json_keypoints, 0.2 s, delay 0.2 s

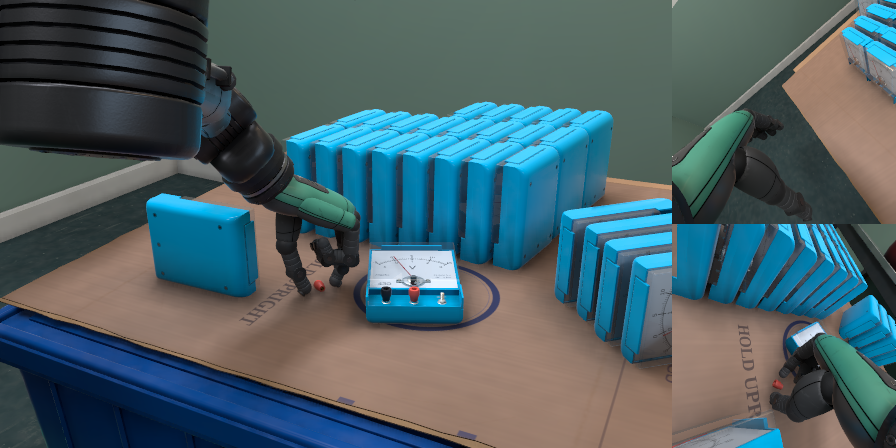R 550 -370 634, 0 0 -100, 85 -53 0, 11, tips 14 29 125, 15 66 125, 7 43 74, -10 40 66, -21 39 60. L 596 -17 830, 0 0 -100, -100 0 0, 96, tips 15 12 123, 21 -106 124, 4 -106 125, -13 -107 122, -28 -104 102. Camera -17 -780 992, 76 52 -39, 55 -83 -3
{"right": {"points": [550.0, -370.3, 754.3, 537.1, -362.3, 634.2, 563.1, -378.7, 634.3], "thumb": [14.4, 28.7, 124.5], "index": [15.0, 65.7, 125.3], "middle": [6.6, 43.4, 74.0], "ring": [-9.5, 40.1, 66.2], "little": [-21.1, 38.7, 59.5]}, "left": {"points": [596.1, -17.1, 950.2, 537.6, -17.4, 830.4, 653.6, -17.4, 829.9], "thumb": [15.1, 12.0, 123.1], "index": [21.1, -105.7, 124.2], "middle": [4.0, -106.2, 125.3], "ring": [-12.5, -106.9, 121.6], "little": [-28.1, -104.4, 102.2]}}

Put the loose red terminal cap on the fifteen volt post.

{"right": {"points": [550.1, -370.3, 752.9, 541.2, -365.0, 632.9, 559.1, -376.3, 633.0], "thumb": [14.9, 36.1, 124.3], "index": [15.4, 58.8, 125.4], "ring": [-9.6, 40.2, 65.4], "little": [-20.9, 38.7, 59.7]}, "left": {"points": [596.4, -17.2, 950.0, 537.9, -17.5, 830.3, 653.9, -17.5, 829.8]}}
